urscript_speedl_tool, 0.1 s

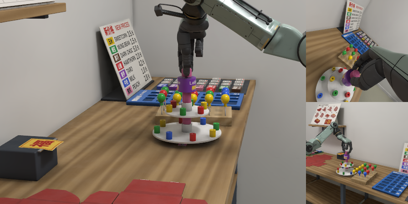R 93 261 1464, -1 100 0, 5 0 100, 22, tips 20 35 149, 31 76 150, 8 77 150, -13 51 68. Base. Camera 1324, 0 24 97, 100 2 0

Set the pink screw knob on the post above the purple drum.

speedl(in_tool([0.000, 0.000, 0.000, -0.02, 0.04, 0.28]), a=5)
rq_move(238)
set_thumb([0.000, 0.000, 0.000])
set_index([0.000, 0.000, 0.000])
set_middle([0.000, 0.000, 0.000])
set_ring([0.000, 0.000, 0.000])
set_base([0.000, 0.000, 0.00])
